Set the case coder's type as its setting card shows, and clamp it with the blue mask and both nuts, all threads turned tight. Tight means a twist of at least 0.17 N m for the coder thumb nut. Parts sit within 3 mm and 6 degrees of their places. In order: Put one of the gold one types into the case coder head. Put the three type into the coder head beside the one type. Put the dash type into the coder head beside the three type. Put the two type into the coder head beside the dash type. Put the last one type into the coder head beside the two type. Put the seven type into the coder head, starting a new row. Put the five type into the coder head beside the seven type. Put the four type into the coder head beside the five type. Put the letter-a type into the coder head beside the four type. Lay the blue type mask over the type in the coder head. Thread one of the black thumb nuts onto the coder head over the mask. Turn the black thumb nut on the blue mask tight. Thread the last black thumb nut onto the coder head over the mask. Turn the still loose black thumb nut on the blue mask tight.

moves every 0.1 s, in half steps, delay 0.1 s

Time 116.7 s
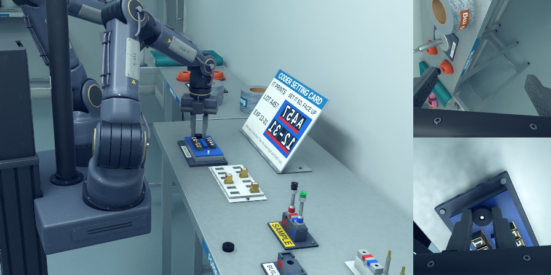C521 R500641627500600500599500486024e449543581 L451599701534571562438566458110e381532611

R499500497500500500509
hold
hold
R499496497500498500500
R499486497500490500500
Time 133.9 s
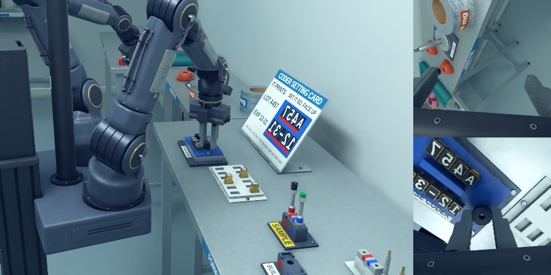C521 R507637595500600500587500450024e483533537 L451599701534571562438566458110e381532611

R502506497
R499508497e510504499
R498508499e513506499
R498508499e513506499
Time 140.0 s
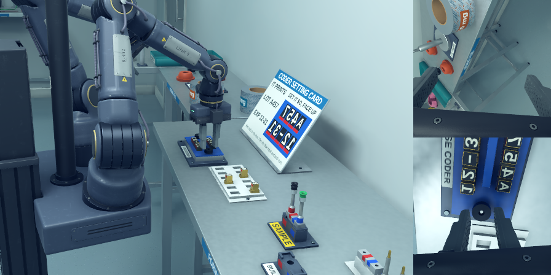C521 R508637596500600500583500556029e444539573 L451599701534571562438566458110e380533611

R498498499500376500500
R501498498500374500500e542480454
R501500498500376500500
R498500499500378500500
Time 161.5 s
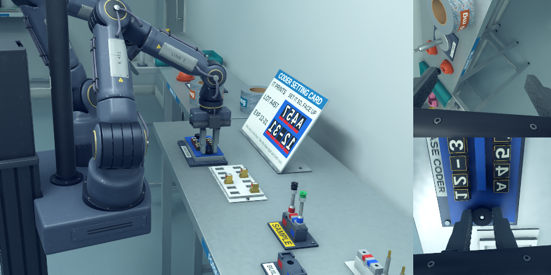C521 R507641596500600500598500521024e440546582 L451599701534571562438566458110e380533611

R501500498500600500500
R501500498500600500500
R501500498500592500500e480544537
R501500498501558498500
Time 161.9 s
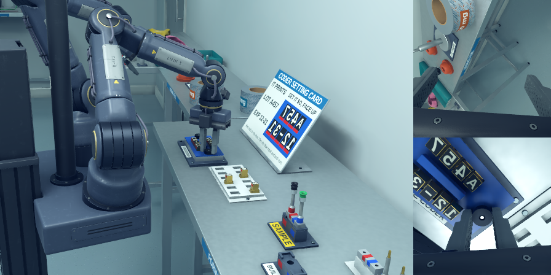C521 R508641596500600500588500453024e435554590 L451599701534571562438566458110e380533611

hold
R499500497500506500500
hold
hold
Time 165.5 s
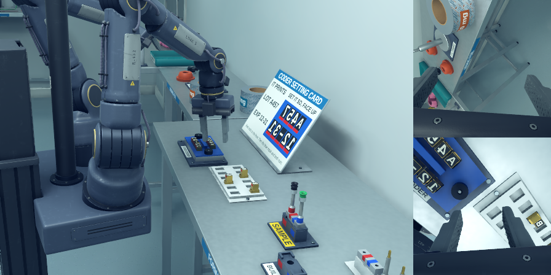C521 R513629587513599498595487473056e455528544 L451599701534571562438566458110e380532611

R534464441485424476500
R534464441480426475500
R533464443476428475500
R532464444473428475500
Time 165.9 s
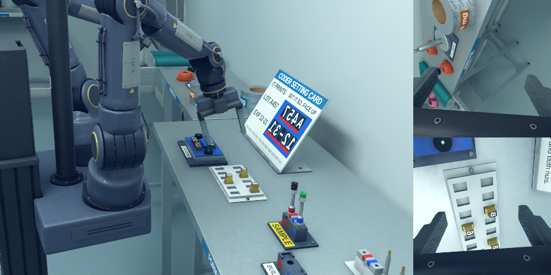C521 R520622575531595501591470529089e458528522 L451599701534571562438566458110e380533611

R532462444470432476500e591564347
R536458442465432472500e588580359
R537456440462434470500e552576388
R534456445462436470500
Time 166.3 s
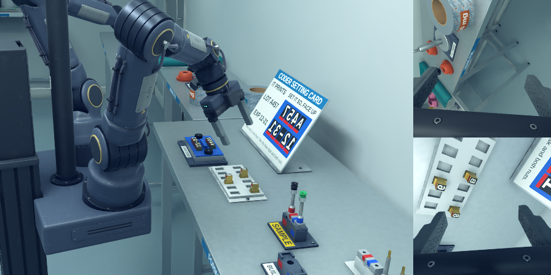C521 R526615565545589502563467570089e475540491 L451599701534571562438566458110e380533611

R531454446462436470500
R531454446461434472500
R529460449463440473500e508586426
R526464457466446475500e504582436
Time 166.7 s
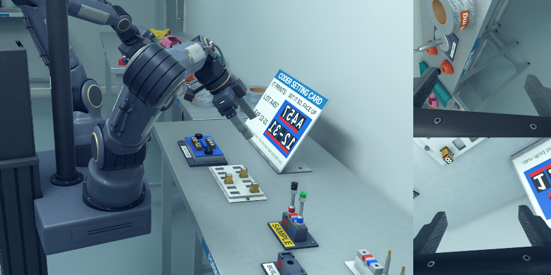C521 R533606554562578506515481597089e480557472 L451599701534571562438566458110e380533611

R516476472478466483500
R505490489
R499496502498498499500
hold
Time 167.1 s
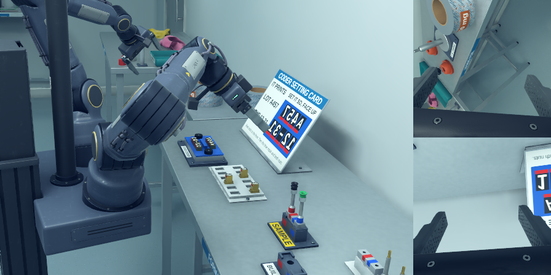C521 R538600546570571512482500598089e480568463 L451599701534571562438567458110e380533611

hold
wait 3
R498500503
hold
hold
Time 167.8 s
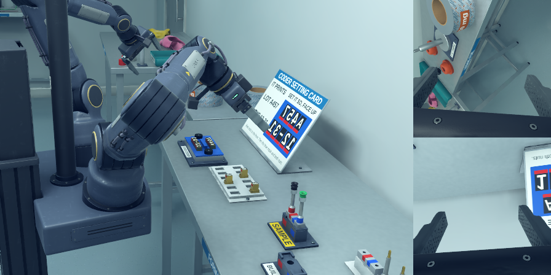C521 R538600546570571513482500598089e480568464 L451599701534571562438567458110e380533611

R499498502
hold
hold
hold
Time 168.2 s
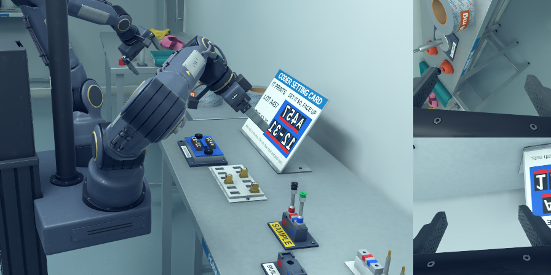C521 R538600547569571513482500598089e480568464 L451599701534571562438567458110e380533611

hold
hold
hold
hold
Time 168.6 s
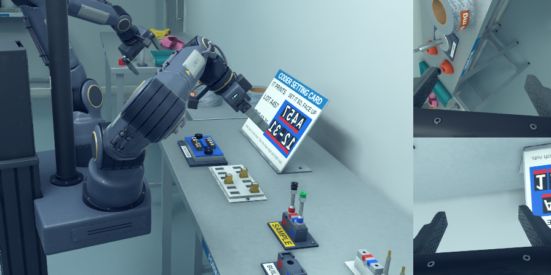C521 R538600547569571513482500598089e480568464 L451599701534571562438567458110e380533611

done
